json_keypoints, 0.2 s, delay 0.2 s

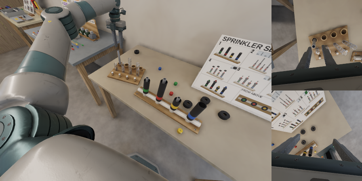R 603 -347 419, 0 0 -100, -83 -55 0, 128. L 725 510 197, -1 -1 -100, 0 -100 1, 40. Base. Camera 123 37 569, 56 31 -77, 48 -88 0
{"right": {"points": [602.5, -346.6, 538.7, 664.5, -305.7, 418.9, 541.3, -387.7, 418.6]}, "left": {"points": [726.0, 511.4, 316.6, 725.1, 480.4, 196.9, 724.9, 540.2, 196.4]}, "base": [0.0, 0.0, 0.000]}

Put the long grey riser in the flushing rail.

{"right": {"points": [602.8, -346.5, 538.7, 664.7, -305.5, 418.8, 541.5, -387.5, 418.6]}, "left": {"points": [728.2, 524.5, 274.1, 727.9, 494.8, 154.1, 727.8, 554.5, 154.2]}}
